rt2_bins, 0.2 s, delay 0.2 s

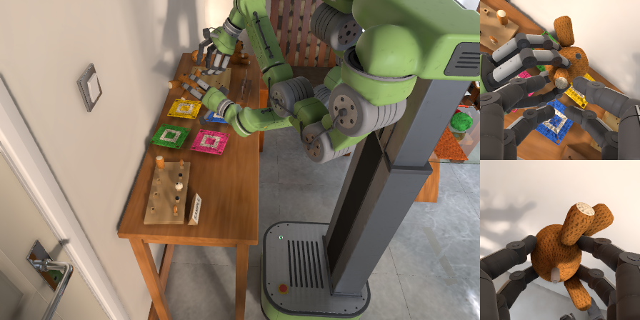R 524 -222 1016, 77 -62 13, 31 54 78, 38, tips 20 -30 144, 18 24 145, -18 22 145, -18 -30 146. L 473 -234 1076, 55 1 -84, 49 -82 31, 28, tips 19 21 145, 18 -24 146, -18 -13 143, -18 13 143. Base. Camera 319 784 1643, 2 -72 -70, -100 -5 2

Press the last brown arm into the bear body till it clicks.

0 128 128 128 128 128 128 208 128 128 128 128 128 128 128 128 128 128 128 128 149 157 134 125 149 137 177 128 129 129 128 128 128 128 127 128 128 128 128 128 128 128
